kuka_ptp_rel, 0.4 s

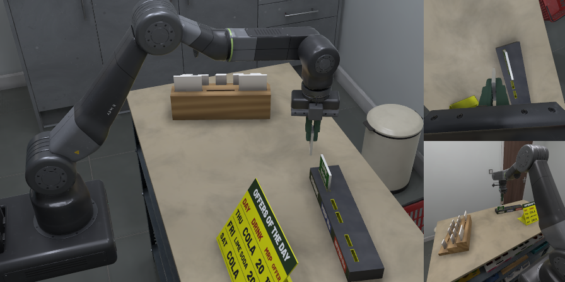R joints 3 48 49 0 83 -72, 697 -95 186, 0 0 -100, 94 -35 0, 5. Torso joints 453. Base. Camera 195 -1114 1047, 18 77 -62, 96 -26 -4

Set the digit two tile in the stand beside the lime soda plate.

PTP_REL {A1 7.08, A2 6.91, A3 -8.28, A4 0.45, A5 1.15, A6 -17.09}
GRIP(0.3)
